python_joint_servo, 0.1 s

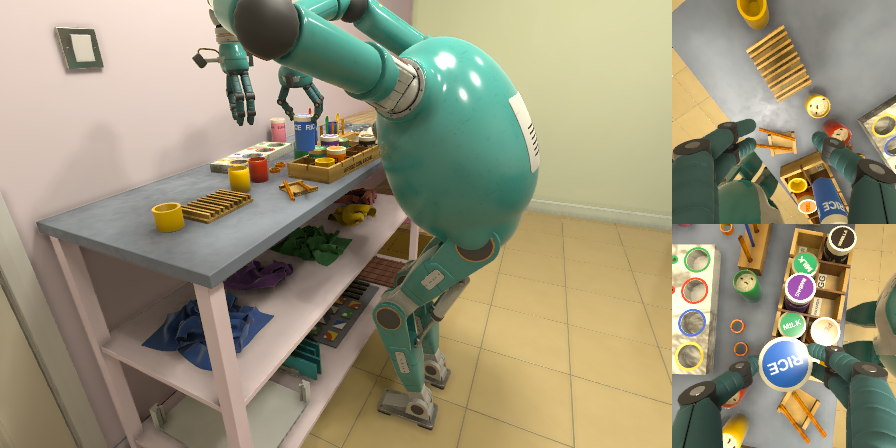R joints 156 10 -96 76 -51 95 77, 350 131 1012, 7 -35 -93, -98 -20 0, 48, tips 0 -33 145, 12 32 146, -12 33 146. L joints 145 109 -96 121 -65 101 9, 370 361 1044, 0 0 -100, 83 -56 0, 61, tips 0 40 145, 12 -38 147, -12 -38 147. Torso joints 399. Base. Camera -236 1030 1167, 44 -80 -41, -88 -47 -3
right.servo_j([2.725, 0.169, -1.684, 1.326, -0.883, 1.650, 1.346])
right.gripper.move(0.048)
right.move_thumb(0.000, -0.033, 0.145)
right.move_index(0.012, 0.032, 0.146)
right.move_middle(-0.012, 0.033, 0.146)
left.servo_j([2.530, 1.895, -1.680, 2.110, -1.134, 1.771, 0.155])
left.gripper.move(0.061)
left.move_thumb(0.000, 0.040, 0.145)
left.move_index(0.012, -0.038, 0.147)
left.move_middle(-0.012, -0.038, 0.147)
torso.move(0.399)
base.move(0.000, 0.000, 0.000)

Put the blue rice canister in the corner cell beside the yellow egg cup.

right.servo_j([2.702, 0.152, -1.695, 1.346, -0.900, 1.610, 1.369])
right.gripper.move(0.034)
right.move_thumb(0.000, -0.015, 0.141)
right.move_index(0.012, 0.019, 0.144)
right.move_middle(-0.012, 0.018, 0.144)
left.servo_j([2.530, 1.895, -1.679, 2.111, -1.133, 1.770, 0.156])
left.gripper.move(0.062)
left.move_index(0.012, -0.039, 0.147)
left.move_middle(-0.012, -0.039, 0.147)
